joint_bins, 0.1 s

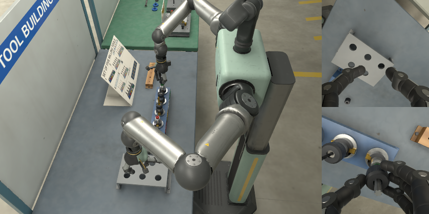R joints 96 65 -117 118 -69 -8 -155, 417 -337 181, 1 0 -100, 44 -90 0, 33, tips 0 -23 144, 23 17 145, 0 28 147, -23 17 145. L joints 121 63 -122 118 -80 9 -7, 453 350 316, 1 0 -100, 85 52 1, 32, tips 0 26 145, 23 -103 129, 0 -24 146, -23 -102 129. Torso joints 895. Base. Camera 259 891 1346, 9 -65 -75, -99 -9 -5

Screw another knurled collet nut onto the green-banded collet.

125 127 127 126 131 126 127 36 128 128 128 128 128 128 128 128 128 128 128 128 128 128 128 128 128 128 128 65 128 128 128 128 128 128 128 128 128 128 128 128 128 128 128 128
